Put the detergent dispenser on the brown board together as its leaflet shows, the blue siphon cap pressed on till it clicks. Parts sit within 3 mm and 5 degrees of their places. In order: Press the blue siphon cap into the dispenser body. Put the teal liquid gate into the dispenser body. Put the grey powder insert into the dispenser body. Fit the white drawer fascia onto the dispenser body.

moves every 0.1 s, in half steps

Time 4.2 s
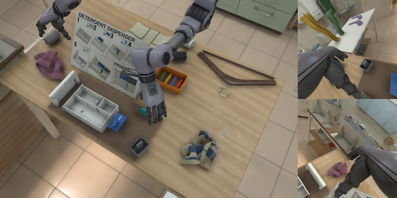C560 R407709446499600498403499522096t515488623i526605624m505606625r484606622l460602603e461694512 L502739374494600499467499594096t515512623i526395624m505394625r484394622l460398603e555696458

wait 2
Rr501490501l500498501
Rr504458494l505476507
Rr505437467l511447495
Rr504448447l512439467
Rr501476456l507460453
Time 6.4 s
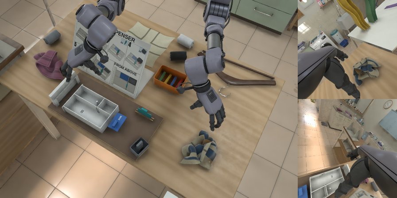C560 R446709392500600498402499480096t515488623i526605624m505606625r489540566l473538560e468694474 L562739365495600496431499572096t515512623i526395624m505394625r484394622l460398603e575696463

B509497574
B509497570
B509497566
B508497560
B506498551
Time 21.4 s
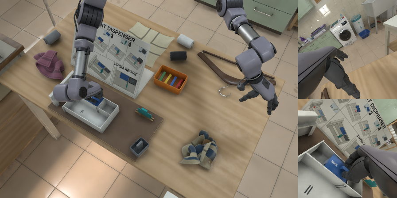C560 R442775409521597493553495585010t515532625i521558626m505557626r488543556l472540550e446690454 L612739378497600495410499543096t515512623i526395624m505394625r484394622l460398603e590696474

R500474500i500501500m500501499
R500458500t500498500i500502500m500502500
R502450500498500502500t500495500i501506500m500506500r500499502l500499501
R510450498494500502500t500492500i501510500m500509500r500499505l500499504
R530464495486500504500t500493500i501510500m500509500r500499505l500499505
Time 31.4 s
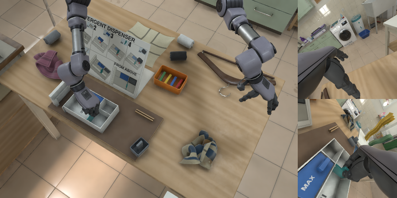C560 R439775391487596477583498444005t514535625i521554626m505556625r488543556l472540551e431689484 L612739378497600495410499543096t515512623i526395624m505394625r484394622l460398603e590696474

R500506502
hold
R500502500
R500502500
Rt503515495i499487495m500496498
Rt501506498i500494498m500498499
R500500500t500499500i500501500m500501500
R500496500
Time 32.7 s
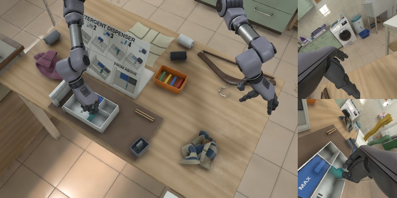C560 R439767391486596477583498444013t514531625i521558626m505559625r488543556l472540551e427686487 L612739378497600495410499543096t515512623i526395624m505394625r484394622l460398603e590696474

R541462471496504502500t501491499i501512499m500511500r500499505l501498505
R568478452494506504500t501495500i501508500m500507500r500499505l500498505
R586490443492508502500t500498500r500499505l500499504
R590496441492508502500i500501500r500499505l500500503
R588500441494508502500l500500502
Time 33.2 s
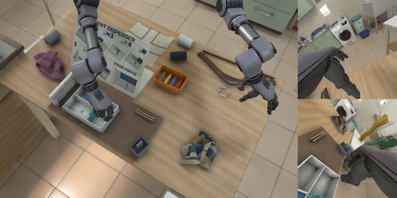C560 R456761378483595473579496439031t515524625i523570626m505569625r489541564l473538558e442696483 L612739378497600495410499543096t515512623i526395624m505394625r484394622l460398603e590696474

R586500441494508502500
R588500439496510502500
R588500439498508502500
R586500441500508500500
R582502443504508500500
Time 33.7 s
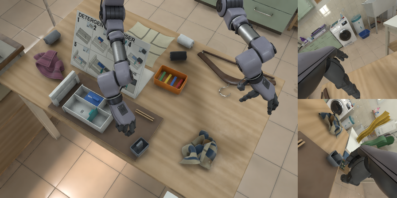C560 R480761362481594472575496433031t515524625i523570625m505569625r489541566l473538559e469702469 L612739378497600495410500543096t515512623i526395624m505394625r484394622l460398603e590696474

R576512446506508502500
R566522452506506502500
R543530471506504502500
R518532487
R506524496
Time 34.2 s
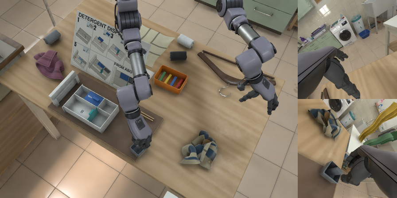C560 R494767351478595478571500430031t515524625i523570625m505569625r489541566l473538559e484698454 L612739378497600495410500543096t515512623i526395624m505394625r484394622l460398603e590696474

hold
hold
hold
R500512502t500503500i500498500m500499500
R500524502t500506500i500495500m500495500
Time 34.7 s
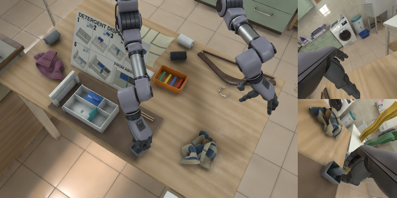C560 R494770352478595478571500430029t515525625i522569625m505569625r489541566l473538559e485698454 L612739378497600495410499543096t515512623i526395624m505394625r484394622l460398603e590696474

R500528500500502498500t500507500i499495500
R500526500t500506500i499494500m500495500
R500520500500500500500t500506500i499494500m500495500
R500514500t500506500i499494500m500495500
Rt500506500i499494500m500495500
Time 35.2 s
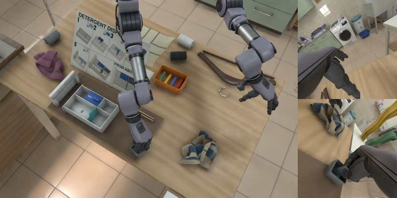C560 R494776352479595478571500430011t515535625i522560626m505561625r489541566l473538559e485696451 L612739378497600495410499543096t515512623i526395624m505394625r484394622l460398603e590696474

Rt500506500i499494500m500495500
Ri499494500m500495500
Rt500503499i500497499m500499500
Rt501510496i500495498m500497498r500500499l500500499
Rt502518494i499493497m500495497r500500497l500500497
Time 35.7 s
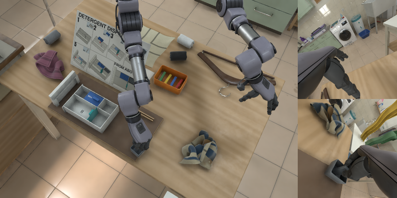C560 R494776352479595478571500430006t515536625i521557626m505558626r489541565l473538559e485696451 L612739378497600495410499543096t515512623i526395624m505394625r484394622l460398603e590696474

Rt503521492i499491496m500492496
R500500500i499490496r500500497
R500496500i499489496r500500497l500500498
R500478500t502518493l500500498
R498456502500498500500r500500497l500500498
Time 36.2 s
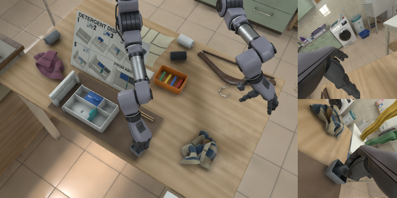C560 R494773352479595478571500430005t515538625i521557626m505558625r489541561l473538555e485697452 L612739378497600495410499543096t515512623i526395624m505394625r484394622l460398603e590696474

R490440512498488500500m500491496r500501497l500500498
R481434523498478500500
R473446531498470500500r500501497l500501498
R471462533498464498500
R469476535500462498500
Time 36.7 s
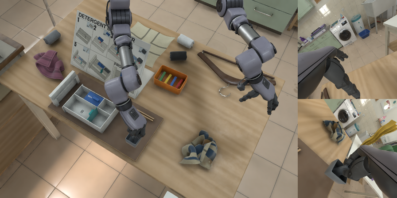C560 R488759359485594471586498449005t515538625i521557626m505558625r488542557l473538553e474700461 L612739378497600495410499543096t515512623i526395624m505394625r484394622l460398603e590696474

R469486535502462500500m500492496r500501499l500501499
R471494535502462498500
R469498535502462498500
R467500535502462498500l500501499
R469500533504462498500
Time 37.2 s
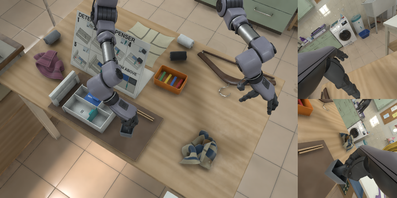C560 R481757368496595469598498482005t515538625i521557626m505558625r488543556l472540551e459699464 L612739378497600495410499543096t515512623i526395624m505394625r484394622l460398603e590696474

R469500533502462498500
R469500533500464498500
R469502535500462498500
R469502535498462500500
R469500533498464500500
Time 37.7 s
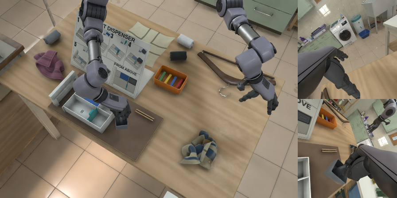C560 R473757378507594468598498518005t515538625i521557626m505558625r488543556l472540551e448695464 L612739378497600495410499543096t515512623i526395624m505394625r484394622l460398603e590696474

R469500535498464500500
R471500533496464502500
R471502533496464502500
R471500533498464502500
R469500533498464502500
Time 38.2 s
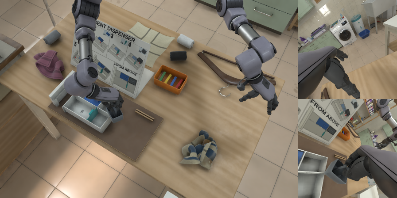C560 R465757387517593469587501550005t515538625i521557626m505558625r488543556l472540551e441691464 L612739378497600495410499543096t515512623i526395624m505394625r484394622l460398603e590696474

R469500533500462502500
R469500533504462504500
R471500531506464502500
R473502529508466500500
R475504525510468500500
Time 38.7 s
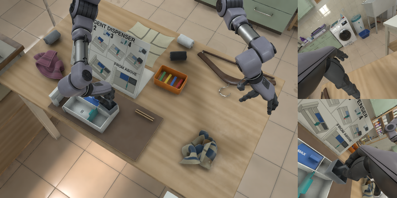C560 R457757396525595480565499576005t515538625i521557626m505558625r488543556l472540551e440690462 L612739378497600495410499543096t515512623i526395624m505394625r484394622l460398603e590696474

R481506519510474500500
R488512514508484500500
R494518508504492500500
R498512504502496500500
R500504500
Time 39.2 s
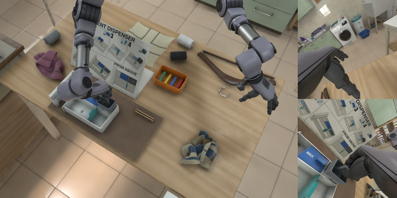C560 R455760399528595487556495583005t515538625i521557626m505558625r488543556l472540551e444690458 L612739378497600495410499543096t515512623i526395624m505394625r484394622l460398603e590696474

hold
hold
hold
R500500500502498500500t503518493
R500500500504496502500
R502502500
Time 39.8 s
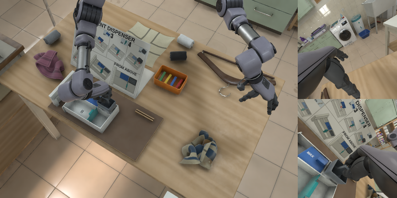C560 R455760399527596489554494584005t515538624i521557626m505558625r488543556l472540551e445690456 L612739378497600495410499543096t515512623i526395624m505394625r484394622l460398603e590696474

R500506500
R498510500
R500510500
R502512500
R500512500
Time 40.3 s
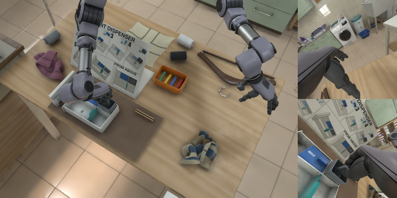C560 R455763399527596489554494584005t515538624i521557626m505558625r488543556l472540551e447690455 L612739378497600495410499543096t515512623i526395624m505394625r484394622l460398603e590696474

R500510500
R500510500500498500500
R500512500
R500512500
R500510500
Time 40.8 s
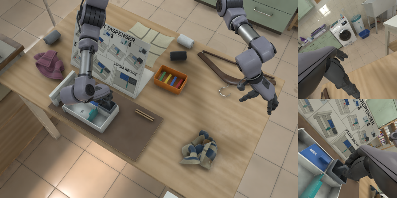C560 R455766399527596490554494584005t515538624i521557626m505558625r488543556l472540551e449690453 L612739378497600495410499543096t515512623i526395624m505394625r484394622l460398603e590696474

R500510500
R500512500
R500512500
R500510500
R500510500
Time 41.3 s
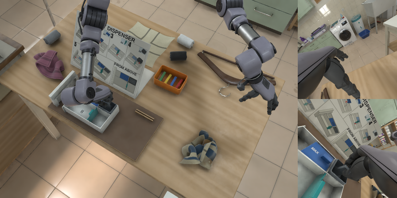C560 R455769399527596490554494584005t515538624i521557626m505558625r488543556l472540551e450690451 L612739378497600495410499543096t515512623i526395624m505394625r484394622l460398603e590696474

R500512500
R498512500
R498510498
R500510500t503518494i499488496
R500512500
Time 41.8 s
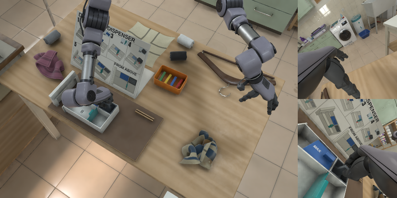C560 R455773399527596490554494584005t515537625i521557626m505557625r488543556l472540551e452690449 L612739378497600495410499543096t515512623i526395624m505394625r484394622l460398603e590696474

R500512500
R500510498
R500510500
hold
R500502500
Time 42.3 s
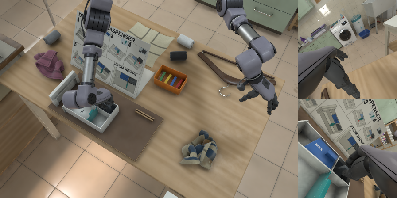C560 R455775399527596489554494584005t515537625i521557626m505557625r488543556l472540551e454689446 L612739378497600495410499543096t515512623i526395624m505394625r484394622l460398603e590696474

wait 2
Rt502511496i499493497m500495498
R500498500t500502500i500499500m500499500
R500494500t500499500i500501500m500501500
R500488500
R500470500t500500499i500501500m500501500
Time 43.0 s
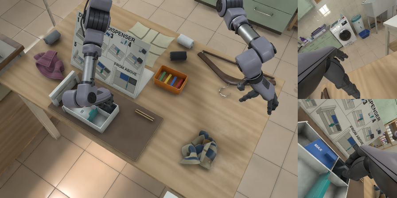C560 R455774399527596490554494584009t515535625i521558626m505559625r488543556l472540551e453689448 L612739378497600495410499543096t515512623i526395624m505394625r484394622l460398603e590696474

R498454500500502500500t500499500i500501500m500501500
R494450504498504500500t500496500i500504500m500504500
R490456508496508502500t500492499i501507499m500507499r500498504l500499503
R477470515492518504500t500491499i501509499m500510500r500499505l500499504
R467482521488528506500t500490499i501510499m500511500r500500506l500499504
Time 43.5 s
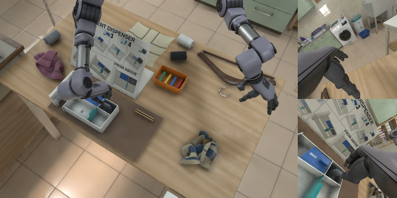C560 R453762401523596484560499580022t515529624i522565626m505566625r488541559l472539553e442690461 L612739377497600495410499543096t515512623i526395624m505394625r484394622l460398603e590696474

R461488525488534508500t500492500i501508500m500508500r500499506l500499505
R463494523490534508500t500495500m500504500
R461498523490536506500m500501500r500499503l500499504
R459500525492536506500m500499500
R459500525494536504500r500500501
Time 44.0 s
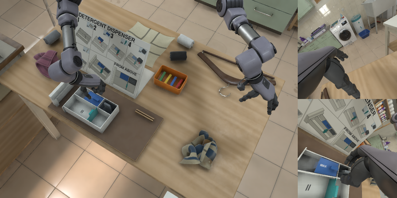C560 R442761407508595470582511556037t515521624i523573625m505573625r489540565l473538559e423682479 L612739378497600495410499543096t515512623i526395624m505394625r484394622l460398603e590696474

R459500523494536504500
R457500523496536504500
R457500523498536502500
R457500523500538500500
R457500521500536500500
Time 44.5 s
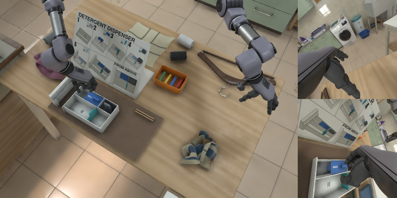C560 R430761413494594468596514525037t515521624i523573625m505572625r489540566l473538560e410668487 L612739378497600495410499543096t515512623i526395624m505394625r484394622l460398603e590696474

R457500521502536498500
R457500521504536496500
R457500521506536496500
R457500521508534494500
R459500521508534492500
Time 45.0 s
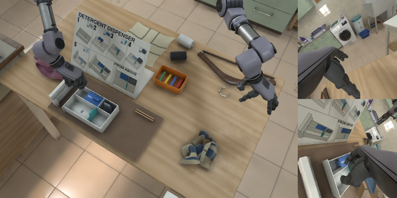C560 R418761419488596476599511492037t515521624i523573625m505572625r489540566l473538560e403655488 L612739378497600495410499543096t515512623i526395624m505394625r484394622l460398603e590696474

R459500519510532492500
R459500519512532490500
R461500517512532488500
R461502517512532486500
R463506517514530486500
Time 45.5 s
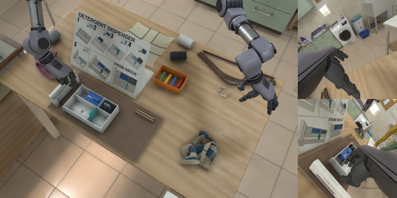C560 R407761425492599490592503462037t515521624i523573625m505572625r489540566l473538560e401651486 L612739378497600495410499543096t515512623i526395624m505394625r484394622l460398603e590696474

R467508515514526486500
R470510511512522488500
R478514507508516492500
R488518506504508496500
R498514504502502498500
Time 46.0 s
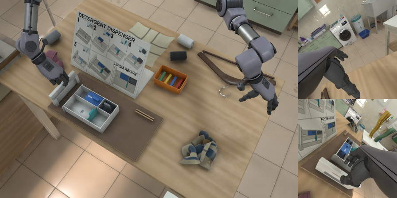C560 R401764428500600499584499446037t515521624i523573625m505572625r489540566l473538560e404657486 L612739378497600495410499543096t515512623i526395624m505394625r484394622l460398603e590696474

hold
hold
hold
R496510498500500502500t500503500i500496500m500497500
R496520496t500504500i499495500m500495500
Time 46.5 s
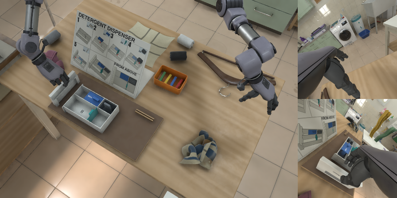C560 R400766428500600500584500446036t515521624i523572625m505572625r489540566l473538560e405659486 L612739378497600495410499543096t515512623i526395624m505394625r484394622l460398603e590696474

R500526496500502502500t500504500i499495500
R500526498t500504500i499494500m500495500
R500520500t500503500i499494500m500495500
R500514500t500503500i499494500
Rt500503500i499494500m500495500
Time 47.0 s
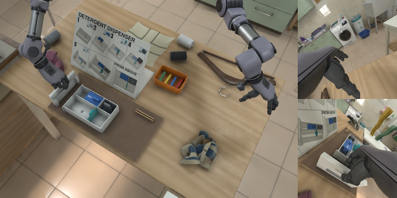C560 R400772427499600500584500446022t515527624i522563626m505564625r489540566l473538560e409666485 L612739378497600495410499543096t515512623i526395624m505394625r484394622l460398603e590696474

R500502500t500504500i499494500m500495500
Rt500504500i499494499m500495500
Rt500504500i499494499m500495500
Rt500499500i500499499m500495500
Rt500501500i500499500m500499500
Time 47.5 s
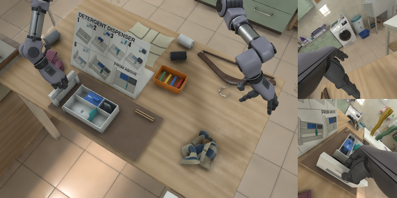C560 R400772427499600500584501446014t515529625i521557626m505557626r489540566l473538560e409666485 L612739378497600495410499543096t515512623i526395624m505394625r484394622l460398603e590696474

Rt501510497i500495498m500497498r500500499l500500499
Rt502520494i499491497m500495496r500500497l500500497
R500498500t503525491i499488495m500491495
R498478500t503523492m500490495r500500497
R498456498i499488495r500500497l500500498
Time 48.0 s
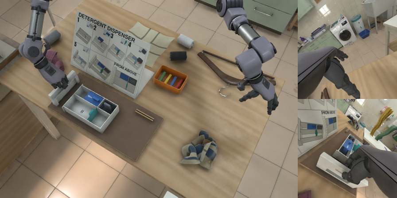C560 R401770427499600500584500445011t515532624i521557625m505557625r489540563l473538557e408664486 L612739378497600495410499543096t515512623i526395624m505394625r484394622l460398603e590696474

R502432490498498506500l500500498
R515422476496498508500r500500497l500500498
R530440455498498508500r500501497l500500498
R538466439502500504500
R532486443508500494500r500501498l500501498
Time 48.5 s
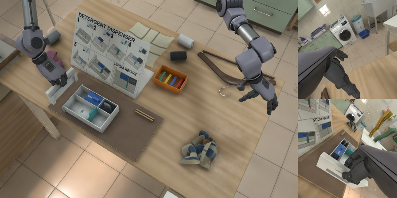C560 R405755419493600499584505446011t515531624i521557625m505557625r488541558l473538554e399646482 L612739377497600495410499543096t515512623i526395624m505394625r484394622l460398603e590696474

R517498461514500488500
R507508478514500488500r500501498l500501498
R504510486510500492500
R504508494
Rl500501499
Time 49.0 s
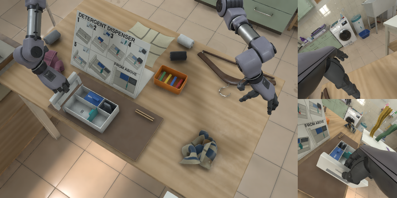C560 R408756413501600509585504447011t515531624i521557625m505557625r488542556l473539552e406659480 L612739378497600495410499543096t515512623i526395624m505394625r484394622l460398603e590696474

hold
hold
R498498500
R496498502500500496500
R494500502500500492500
R498504500
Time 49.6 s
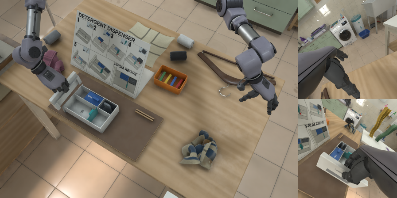C560 R408756413504600509585501447011t515531624i521557625m505557625r488542556l472540551e406660480 L612739378497600495410499543096t515512623i526395624m505394625r484394622l460398603e590696474

R502508498500498496500
R504510498
R506508496
R508504498
R508502502
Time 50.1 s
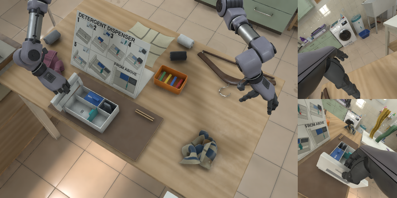C560 R409758412506599509585500448011t515531624i521557625m505557625r488542556l472540551e408664479 L612739378497600495410499543096t515512623i526395624m505394625r484394622l460398603e590696474

R506502508
R506502510
R506502508498502498500
R504504504498504498500
R500506504500506500500
